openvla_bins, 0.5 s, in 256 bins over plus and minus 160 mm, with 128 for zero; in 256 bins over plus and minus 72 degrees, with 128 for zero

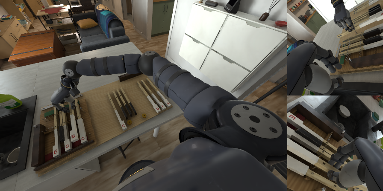R -373 65 539, -3 63 78, -88 36 -32, 6, tips 15 36 124, 24 57 125, 6 58 125, -10 42 56, -22 42 51. L -627 168 333, 17 40 90, -55 80 -25, 14, tips 15 -32 124, 23 -61 125, 6 -61 125, -10 -40 66, -21 -39 59. Base. Camera 1498, 0 -62 -79

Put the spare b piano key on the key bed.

123 142 142 128 128 128 0 128 128 128 128 128 128 128 128 128 128 128 128 128 128 128 128 128 128 128 128 128 37 128 128 128 128 128 128 128 128 128 128 128 128 128 128 128 128 128 128
